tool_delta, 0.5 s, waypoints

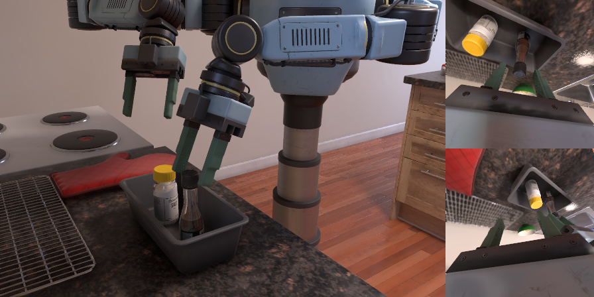R -140 188 713, -10 85 -52, 98 0 -19, 69. L -46 243 557, -32 91 -28, 65 0 -76, 57. Camera 378, 0 35 94, 100 0 0

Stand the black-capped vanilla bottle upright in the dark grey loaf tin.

R500500500 L500501415500500500500
